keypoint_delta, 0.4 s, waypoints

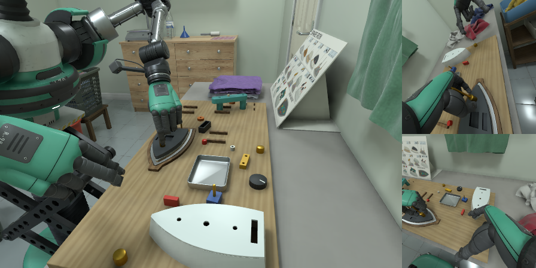R -193 210 292, -4 80 59, 96 20 -19, 96, tips 15 -9 124, 23 102 126, 7 103 125, -10 40 66, -21 39 60. L -116 291 525, -2 100 -4, -29 4 96, 12, tips 15 -27 124, 15 -66 125, 7 -43 74, -10 -41 66, -21 -39 60. Base. Camera 364, -2 48 88, 100 4 0

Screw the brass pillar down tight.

R500500500t500500500i500502500m500500500r500501499l500500500 L496502501495500483521500513t500500500i500500500m500500499r500500500l500500500 B500499500
